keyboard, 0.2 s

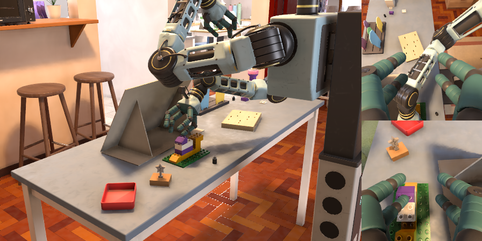R -21 443 1186, -49 63 -60, -77 0 63, 44, tips 19 -30 131, 19 30 131, -19 30 131, -19 -28 130. L 157 119 1320, 48 71 52, 75 -1 -67, 44, tips 19 30 131, 19 -30 131, -19 -30 131, -19 30 131. Base. Camera 1353, 0 33 94, 100 1 0

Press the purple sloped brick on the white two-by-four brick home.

R> d8 r19 s7 x1 ring 0 -1 1 L> a1 x1
